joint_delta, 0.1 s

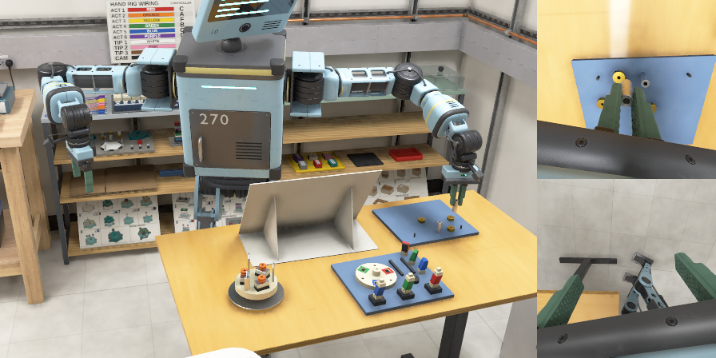R joints 99 92 -91 129 -94 86 91, 304 -431 225, 0 -1 -100, -81 -58 1, 110. L joints 93 108 -104 81 -83 67 -23, 188 742 141, 1 1 -100, 10 -99 -1, 13. Torso joints 495. Base. Camera 1931 187 1074, -89 -3 -45, -4 100 2

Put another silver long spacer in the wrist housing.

R500501500500500500500500 L488494572588466555604494 B500500500
